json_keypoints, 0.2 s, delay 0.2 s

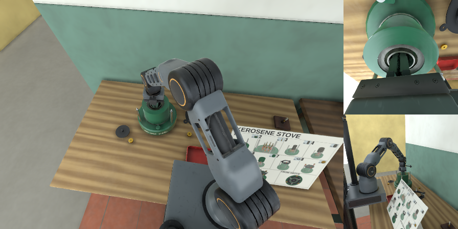R 462 336 156, 0 -1 -100, 10 -100 1, 3. Base. Head 9 58. Camera 8 178 820, 52 8 -85, 16 -99 0
{"arm": {"points": [462.2, 336.9, 276.1, 460.5, 347.7, 156.0, 462.8, 324.3, 156.2]}, "base": [0.0, 0.0, 0.000], "head": [0.160, 1.019]}

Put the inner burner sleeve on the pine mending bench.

{"arm": {"points": [462.1, 336.9, 274.1, 459.7, 357.9, 154.0, 463.9, 314.6, 154.2]}}
